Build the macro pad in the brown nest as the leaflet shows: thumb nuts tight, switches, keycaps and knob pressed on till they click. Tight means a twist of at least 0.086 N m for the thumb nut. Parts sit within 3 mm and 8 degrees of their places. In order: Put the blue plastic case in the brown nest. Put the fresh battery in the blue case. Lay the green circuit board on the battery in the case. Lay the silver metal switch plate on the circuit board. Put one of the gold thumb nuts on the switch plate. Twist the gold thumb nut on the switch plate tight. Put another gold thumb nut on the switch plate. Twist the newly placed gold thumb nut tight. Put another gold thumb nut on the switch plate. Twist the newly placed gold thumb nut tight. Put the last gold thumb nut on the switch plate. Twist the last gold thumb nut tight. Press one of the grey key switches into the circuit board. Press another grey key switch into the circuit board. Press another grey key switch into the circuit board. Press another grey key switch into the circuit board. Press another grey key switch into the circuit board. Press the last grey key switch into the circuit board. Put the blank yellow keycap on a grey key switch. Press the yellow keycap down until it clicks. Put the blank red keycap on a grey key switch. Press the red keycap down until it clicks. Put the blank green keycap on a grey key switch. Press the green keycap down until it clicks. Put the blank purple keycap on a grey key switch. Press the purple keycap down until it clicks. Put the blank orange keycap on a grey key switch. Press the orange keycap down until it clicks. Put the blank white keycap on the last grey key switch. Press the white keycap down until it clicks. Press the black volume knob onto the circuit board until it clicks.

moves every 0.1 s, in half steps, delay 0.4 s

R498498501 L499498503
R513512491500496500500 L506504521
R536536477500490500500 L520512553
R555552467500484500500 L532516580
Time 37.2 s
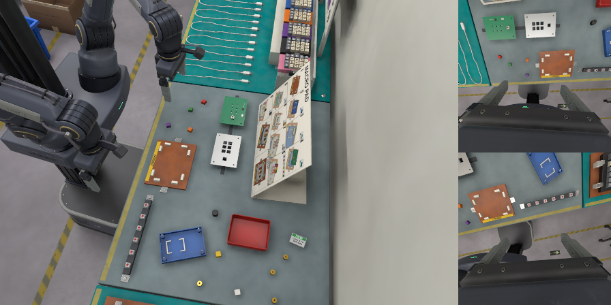C559 R421715365500600500471500404110e348635384 L463708438500600500471500404110e416637500

R566560462500480500500 L539518593
R568564456499480498500 L539520597
R567566455499480498500 L539520597
R567564455499480498500 L537520598
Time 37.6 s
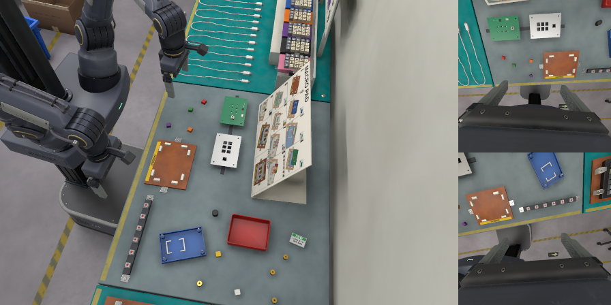C559 R426721362500600501476500403110e353635383 L466710446500600500471500404110e416637503

R569566455499480498500 L538520600
R571566455499480498500 L540520599
R571566455499480498500 L540520599
R569564455499480498500 L537520594
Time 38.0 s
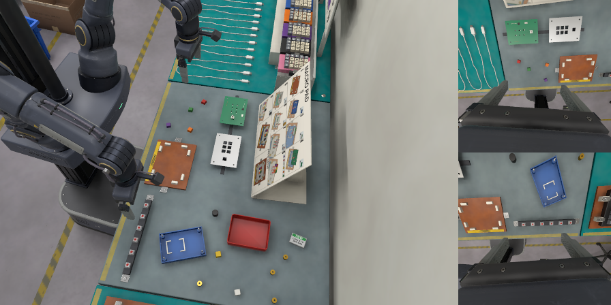C559 R441735352499600501491501400110e374640379 L475715466500600500470500404110e415636513

R568564456499478498500 L536518587
R561564462499482498500 L528514573
R545560470499486498500 L519510551
R528548481 L509504531
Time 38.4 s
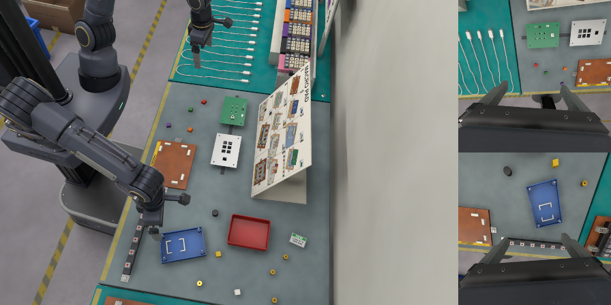C559 R456750342499600501505501400110e392651372 L483720488500600500470500404110e415637519

R512530492499496498500 L502500513
R502516499
hold
hold
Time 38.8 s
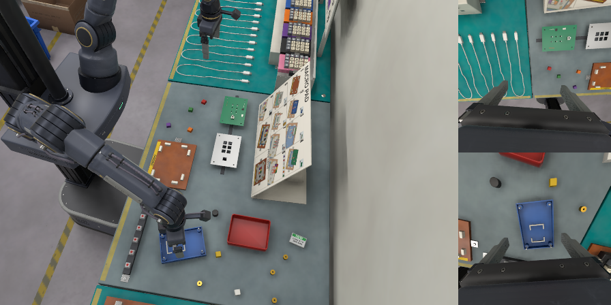C559 R468763334499600501518501402110e406666366 L489723501500600500470500404110e418639522

hold
hold
hold
hold
hold
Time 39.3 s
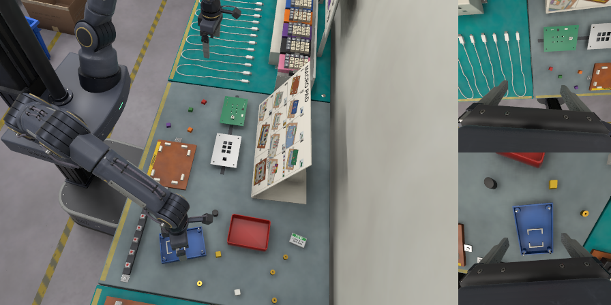C559 R469767334500600500519500402110e408670365 L489723502500600500471500404110e418639522

R496496502 L496498502
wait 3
R497518499
R497536499
R498544501
R498538501497500499500
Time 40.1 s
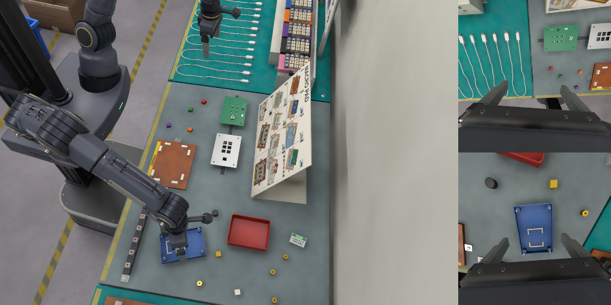C559 R469766334500600500519500402110e407669365 L489723502500600500471500404110e418639523

R498532501
R498526501500500500500
R498516501
R498508501
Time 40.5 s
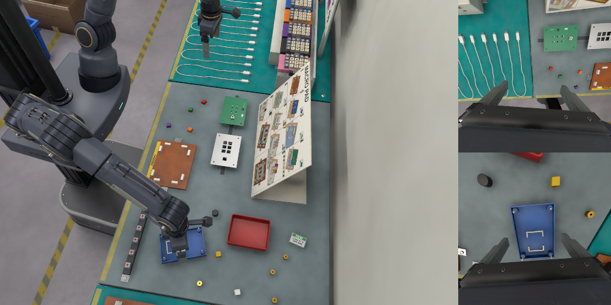C559 R469773334500600501519501402110e409673364 L489723502500600500471500404110e418639523

hold
hold
R498498501500500500460
R498498501500500500460
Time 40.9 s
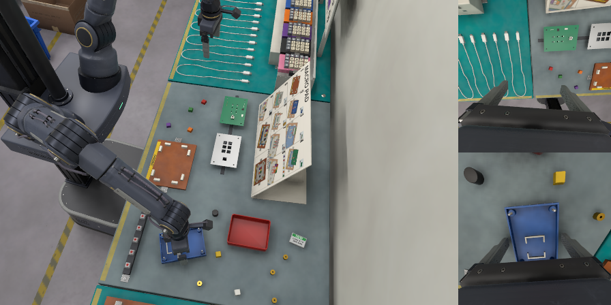C559 R469779334500600500519500402110e411676363 L489723502500600500471500404110e418639523

R498498501500500500460
hold
R498498501500500500460
R498498501500500500490
R498498501500500500490
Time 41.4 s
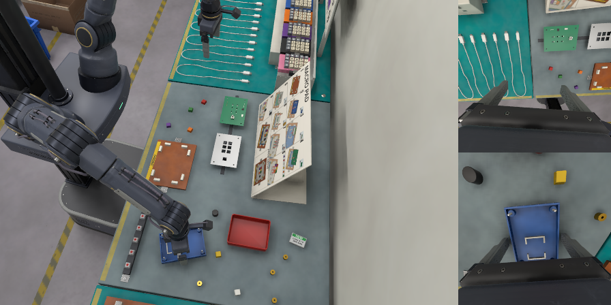C559 R469779334500600500519500402109e411676363 L489723502500600500471500404110e418639523

R498498501500500500490
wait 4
R498464501
R499430503500502500500
R497414515499510498500
R491424534500522500500
R486452565500544500500
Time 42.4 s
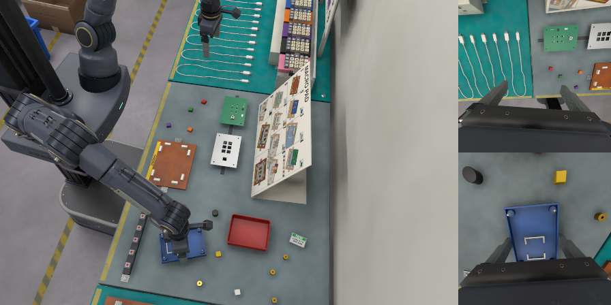C559 R469779334500600500519500402094e411676363 L489723502500600500471500404110e418639523

R483480594500564500500
R480496605500572500500
R479496608500574500500
R478498606501574502500
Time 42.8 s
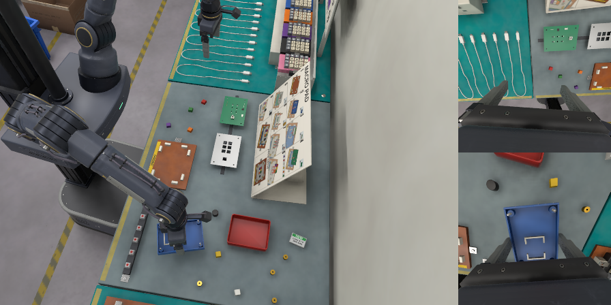C559 R468764337500600500511500401094e406666367 L489723502500600500471500404110e418639523

R477498608503574501500
R478498606502574499500
R479498608500576500500
R479498608500574500500
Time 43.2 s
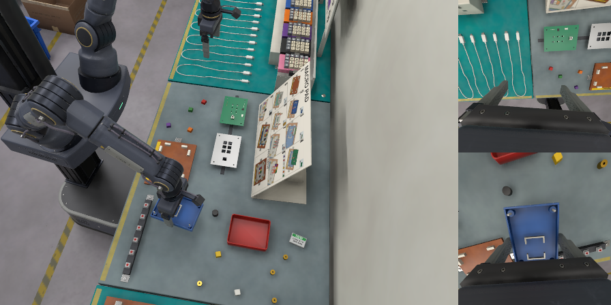C559 R464761359500600499460499408094e405655380 L489723502500600500471500404110e418639523

R478498606500574500500
R478498606500574500500
R479500603501572502500
R482512583500556500500
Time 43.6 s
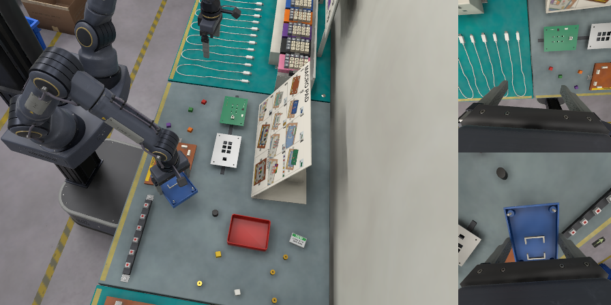C559 R460761382500600500417500444094e404649396 L489723502500600500471500404110e418639522

R488522556502540499500
R491524531502524499500
R496516509
R498508501
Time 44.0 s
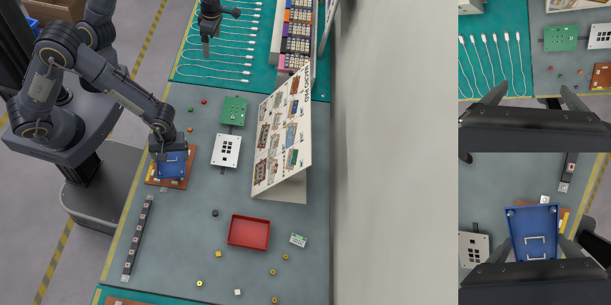C559 R455762405499600500400499497094e403646414 L489723502500600500471500404110e418639522

hold
hold
hold
hold
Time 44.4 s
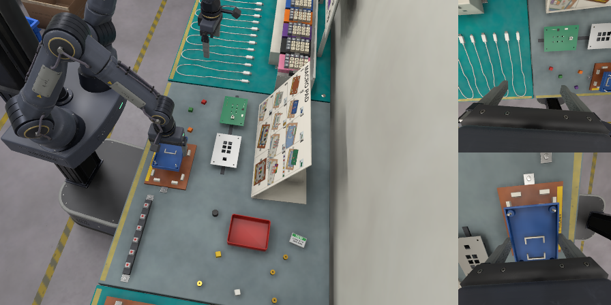C559 R454766413500600500401500516094e404647421 L489723502500600500471500404110e418639522

hold
hold
R499498498
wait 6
R495512487
R494524476
R494530479
R495528487
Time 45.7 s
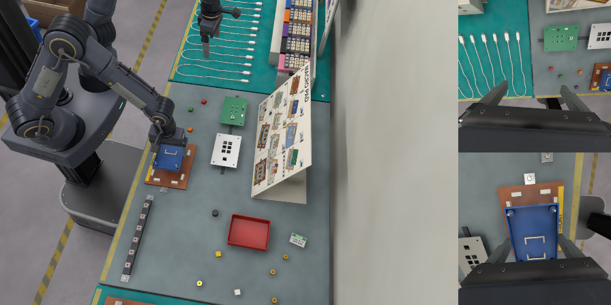C559 R454767413500600500401500516094e405648420 L489723502500600500471500404110e418639522

R496524493 L497498499
R496520497
R498516501
R498512501
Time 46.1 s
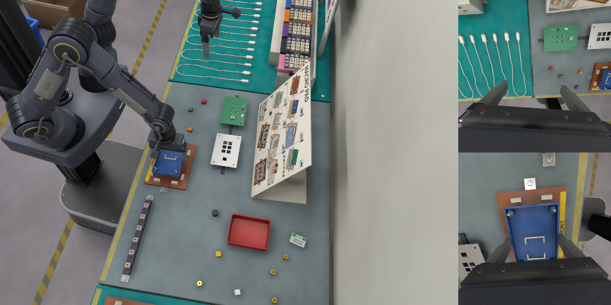C559 R454771410500600500401500516094e408650418 L489723502500600500471500404110e418639522

R497508499
hold
hold
R497498499
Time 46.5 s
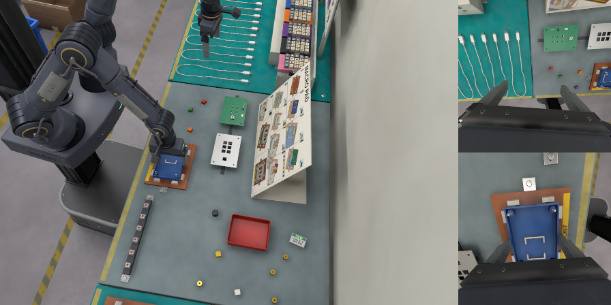C559 R453776409500600500401500516094e411652418 L489723502500600500471500404110e418639522

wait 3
R497500499500500500516
hold
hold
R500498500
R500498500
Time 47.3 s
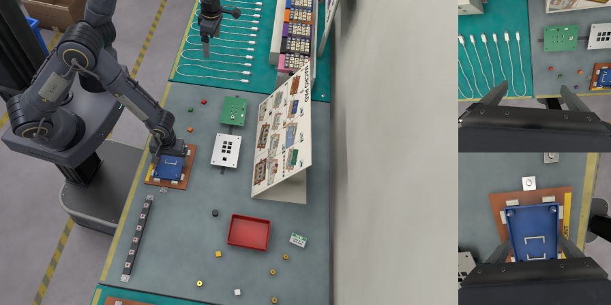C559 R453777409500600500401500516094e411653418 L489723502500600500471500404110e418639522

hold
hold
R497472499
R497446499
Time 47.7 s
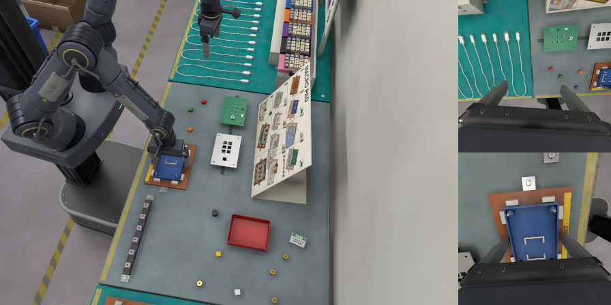C559 R453777409500600500401500516110e411653418 L489723502500600500471500404110e418639522

R497434499
R497436499
R497446499
R497460499
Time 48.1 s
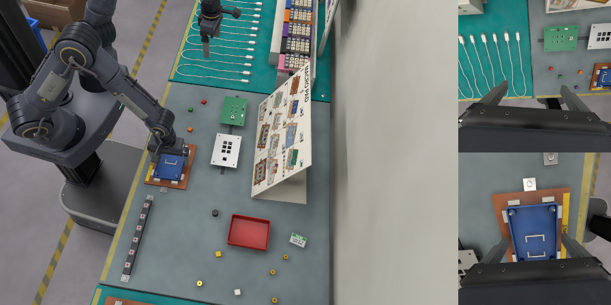C559 R454773409500600500401500516110e410652418 L489723502500600500471500404110e418639522

R499478498
hold
hold
hold
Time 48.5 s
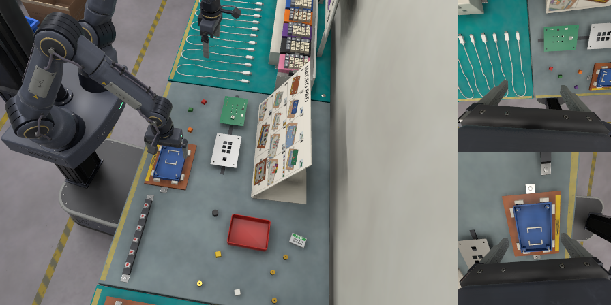C559 R453761409500600500401500516110e401645418 L489723502500600500471500404110e418639522

R498494501 L497494499
R498482501e503484501 L497482499e502484499
R497470499e504470500 L497468499e502468499
R497468499e504468500 L497466499e502466499
R497480499e504480500 L497480499e502480499
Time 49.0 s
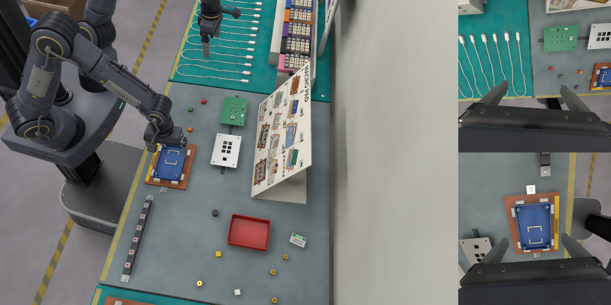C559 R453759409500600500401500516110e400644418 L489723502500600500471500404110e418639522

hold
hold
hold
hold
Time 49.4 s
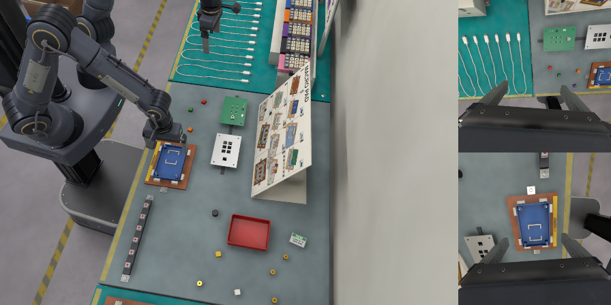C559 R453754409500600500401500516110e400639418 L489717502500600500471500404110e418633522

hold
B500498502
B502491510
B505481521
B507471532
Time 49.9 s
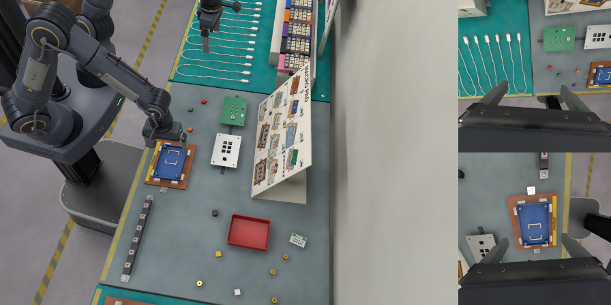C559 R453753409500600500401500516110e400638418 L489717502500600500471500404110e418632522

B509463542
R497498499 B512455551
B515447560
B517441567
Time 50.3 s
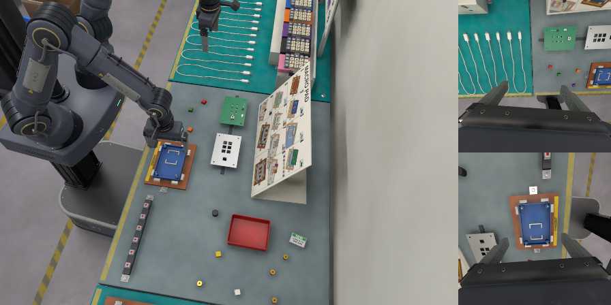C559 R455753409500600500401500512110e401638415 L488717503500600500474500404110e416632520

B517439569
B518436573
B518437572
B518436572
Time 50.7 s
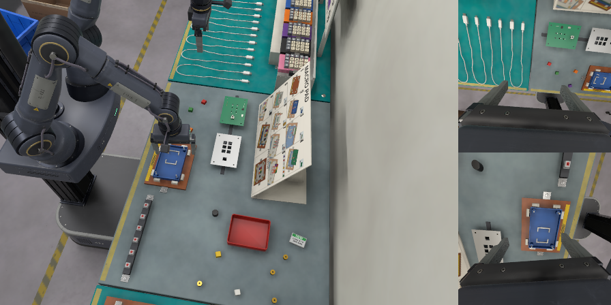C559 R462753405500600500400500497110e408638402 L480717503500600500489500401110e406632509

B517440568
B515445563
B513451556
B510460545
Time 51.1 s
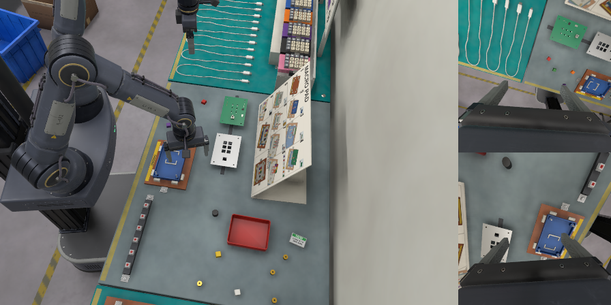C559 R473753400500600500403500476110e421638387 L470717500500600500510500401110e396632491

B508468536
B506478525
B503488514
hold
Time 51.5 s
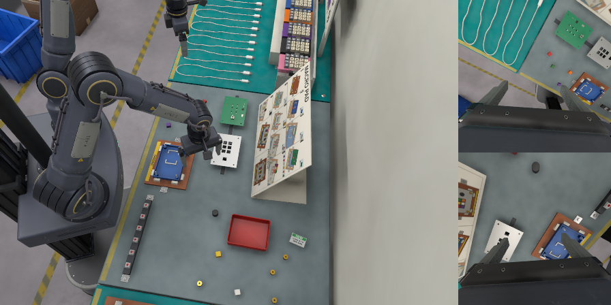C559 R484753399500600500409500458110e434638376 L461716496500600500529500404110e391632473

hold
hold
L499498498
hold
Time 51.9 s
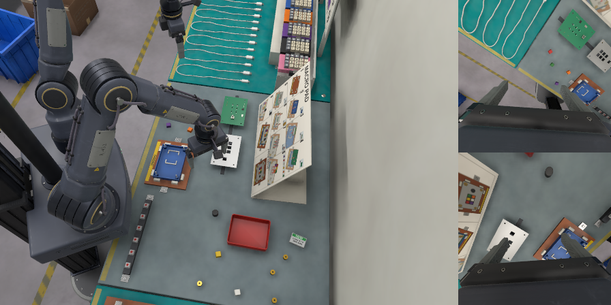C559 R488753399500600500413500451110e441638372 L458716494500600500537500407110e389632465

hold
hold
R521508467500490500460
R545518434500478500460
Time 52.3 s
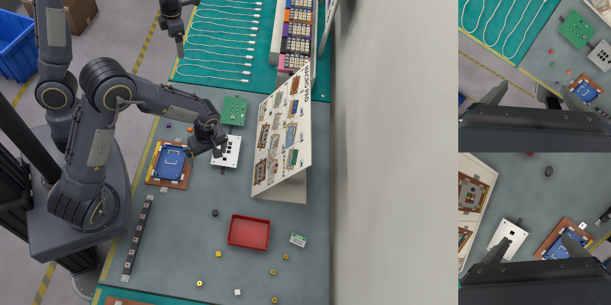C559 R488753399500600500413500451110e441638372 L458717494500600500537500407110e389632466

R560524415500474500460
R562524414502472499500
R566524414502472499500
R571520419500474500460
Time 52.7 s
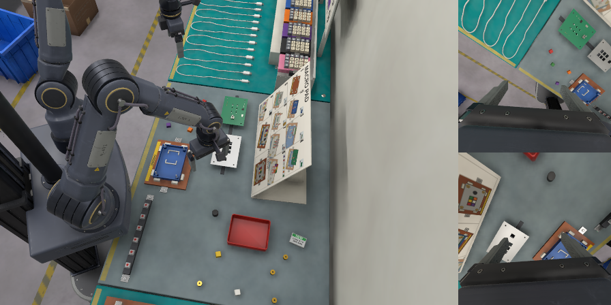C559 R491754395500600500416500446110e442638371 L457717495500600500537500407110e389632466

R580514423499476498472
R583508430499480498500
R589504436500482500500
R592502442500482500500
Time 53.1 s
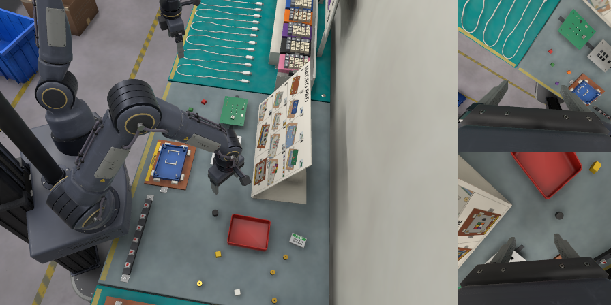C559 R505760377500600501429500430073e455641361 L458716494500600500537500407110e389632466

R594500443500484500500
R592498444499484498500
R593498445501484497500
R593500445502484499500
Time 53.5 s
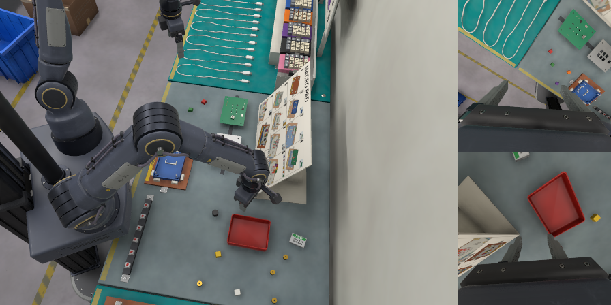C559 R524762362499600500440500420052e466648353 L458716494500600500537500407110e389632466

R593502445500484500500
R590506447499486498500
R566526462501490497500
R541546475501492497500
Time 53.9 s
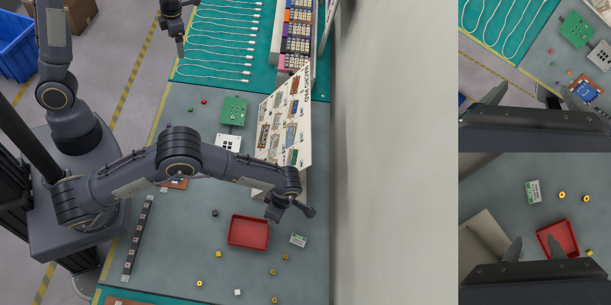C559 R545762350500600500451500413052e477660346 L458716494500600500537500407110e389632466

R518542491
R504526500499500498500
R498510501
hold
